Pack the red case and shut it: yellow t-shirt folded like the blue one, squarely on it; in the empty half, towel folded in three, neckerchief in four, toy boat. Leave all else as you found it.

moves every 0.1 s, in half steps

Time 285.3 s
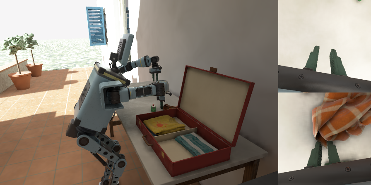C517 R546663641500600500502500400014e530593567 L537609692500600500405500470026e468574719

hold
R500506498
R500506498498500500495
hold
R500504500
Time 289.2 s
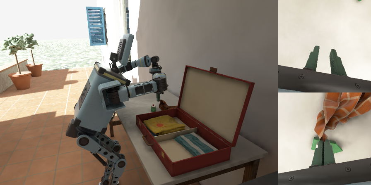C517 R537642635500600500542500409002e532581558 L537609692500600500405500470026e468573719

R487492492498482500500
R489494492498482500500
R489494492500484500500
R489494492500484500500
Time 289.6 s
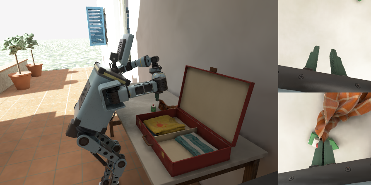C517 R534641633500600500553500415002e532580557 L537609692500600500405500470026e468573719

R489494494500486500500
R489494496500488502500
R489496496500488502500
R491496495500490500500
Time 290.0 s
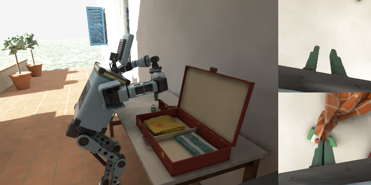C517 R532640632499600500561500421002e533580555 L537609692500600500405500470026e468573719

R495498497500494500500
R500498498500498500500
hold
R500500500
L502502498
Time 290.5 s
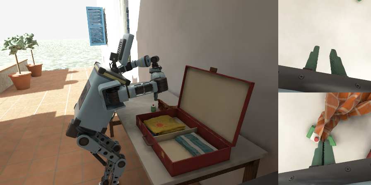C517 R531639631500600500563500422002e533580555 L537609692500600500405500470026e468573719

L510508486
L522516472
L528522463
L532524458
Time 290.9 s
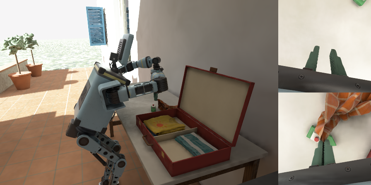C517 R531639631500600500563500422002e533580555 L541612687500600499405500470026e472574715

L533526456
L535528454
L539530451
L538532449
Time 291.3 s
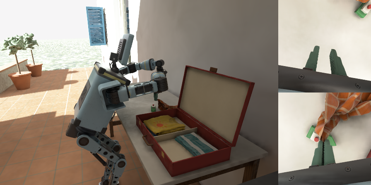C517 R531639631500600500563500422002e533580555 L549618678500600500405500470026e479577707

L540534447
L540534447e536506448
L538536445495500497500
L536536446489500494500
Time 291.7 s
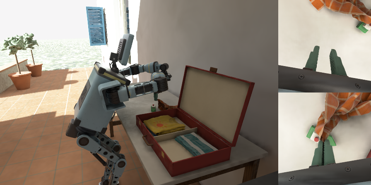C517 R531639631500600500563500422002e533580555 L557625666500600498405500470026e487579696

L533540450485500494500
L531540452483500495500
L529536455485500494500
L526534457487500494500
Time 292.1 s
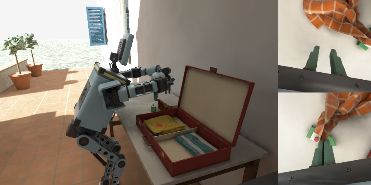C517 R531639631500600500563500422002e533580555 L564634656504599487405500470026e491586690

L524530462489500496500
L521528466489500496500
L513516480
hold
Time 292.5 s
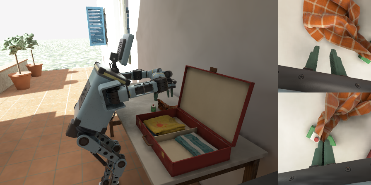C517 R531639631500600500563500422002e533580555 L569639649507598480405501470026e493590686

hold
hold
L506512497
L511524494502502500500
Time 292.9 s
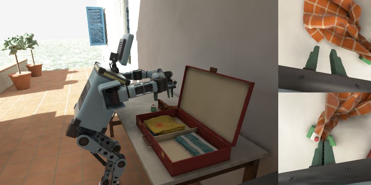C517 R531639631500600500563500422002e533580555 L569641649507598480405501470026e493591685

L515534492502502502500
L515534492502502502497
L515538492502502500500
L517538491504502499500
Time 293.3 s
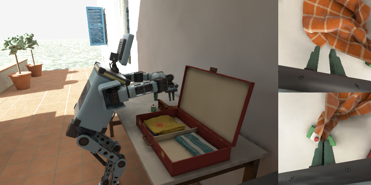C517 R531639631500600500563500422002e533580555 L573648647506598482404501472023e495594679

L517540489504502499500
L515542490504504499500
L511540494502502500500
L509536494
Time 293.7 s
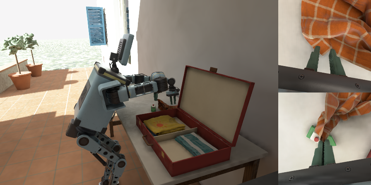C517 R531639631500600500563500422002e533580555 L576657645506598484404501473023e497598669

L507536495
L506532497
L502518500
L500506500
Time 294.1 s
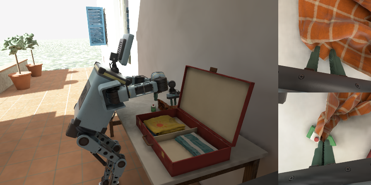C517 R531639631500600500563500422002e533580555 L576662644506598483404501473023e497601664

hold
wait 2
L500502500
L500504500
L500506498
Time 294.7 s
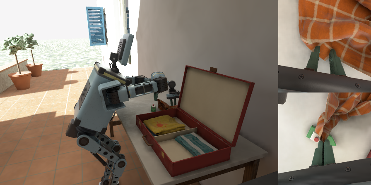C517 R531639631500600500563500422002e533580555 L576663644506598484404501473023e497601664

L502506498
L502506500
L500508500
hold
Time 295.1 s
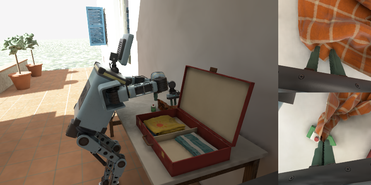C517 R531639631500600500563500422002e533580555 L576663644506598484404501473023e497602662

L500506500
hold
hold
hold
L500506500500500500494
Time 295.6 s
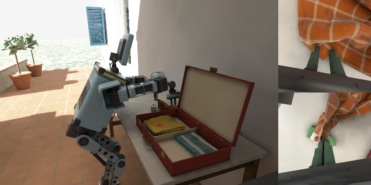C517 R531639631500600500563500422002e533580555 L576663644506598484404501473022e497602663

hold
hold
hold
L502506500500500500496
hold
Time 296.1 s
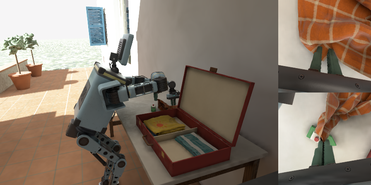C517 R531639631500600500563500422002e533580555 L576663644506598484404501473013e497602662

hold
hold
L500506500500500500496
hold
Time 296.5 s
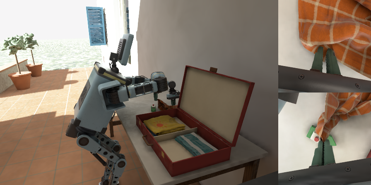C517 R531639631500600500563500422002e533580555 L576663644506598484404501473009e497601662

hold
hold
L502508500500500500497
hold
